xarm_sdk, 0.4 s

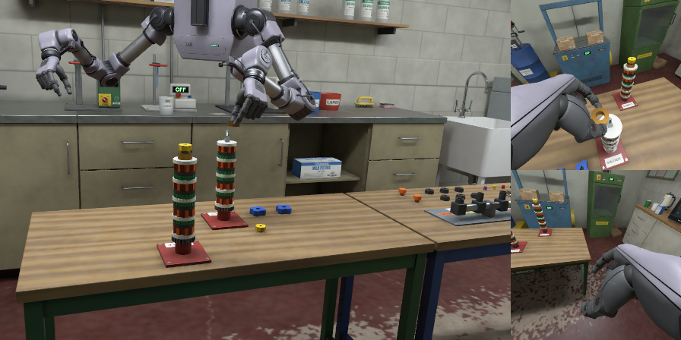R 483 -317 323, -18 42 -89, 95 31 -5, 40, tips 15 9 124, 24 84 126, 5 43 74, -11 40 66, -27 38 59. L 487 408 303, 34 -30 -89, -60 -80 5, 16, tips 15 -24 124, 22 -65 125, 5 -45 63, -12 -42 57, -28 -40 51. Base. Camera 1645 1095 493, -86 -46 -24, -48 88 6
right.set_servo_cartesian([483.1, -316.8, 322.8, -176.9, -26.8, 106.8])
right.set_gripper_position(353)
right.move_thumb(15.2, 8.6, 124.3)
right.move_index(23.8, 83.7, 125.5)
right.move_middle(5.0, 43.2, 74.1)
right.move_ring(-11.3, 40.0, 65.8)
right.move_little(-27.1, 37.7, 59.4)
left.set_servo_cartesian([487.3, 408.3, 302.8, 177.0, -26.7, -35.3])
left.set_gripper_position(141)
left.move_thumb(14.7, -24.1, 124.4)
left.move_index(22.1, -65.2, 125.5)
left.move_middle(5.0, -44.7, 63.1)
left.move_ring(-11.7, -42.4, 56.6)
left.move_little(-27.7, -39.8, 51.5)
base.move(0.0, 0.0, 0.0)

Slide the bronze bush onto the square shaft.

right.set_servo_cartesian([483.3, -316.9, 323.0, -177.0, -26.9, 106.8])
right.set_gripper_position(350)
right.move_thumb(15.1, 8.7, 124.3)
right.move_index(23.3, 83.9, 125.5)
right.move_middle(5.0, 43.3, 73.4)
right.move_ring(-11.4, 40.4, 66.0)
left.set_servo_cartesian([501.5, 395.8, 286.5, 177.1, -26.7, -35.3])
left.set_gripper_position(5)
left.move_thumb(16.2, -32.9, 122.8)
left.move_index(21.2, -56.0, 122.7)
left.move_middle(5.0, -44.8, 63.0)
left.move_ring(-11.6, -42.4, 56.5)
left.move_little(-27.4, -39.9, 51.4)
